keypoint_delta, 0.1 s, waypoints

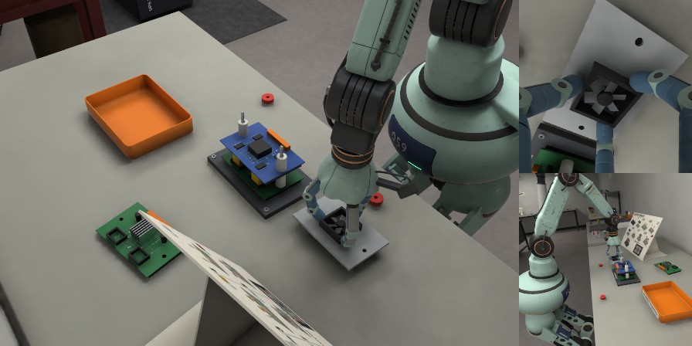R 131 689 582, 0 100 1, -81 0 -59, 51, tips 0 -31 145, 30 16 146, -30 16 146. Base. Camera 732, 0 70 71, 100 0 0

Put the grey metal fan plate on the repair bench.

R500514501488500490511499507t500509497i484492495m517493494 B499500500
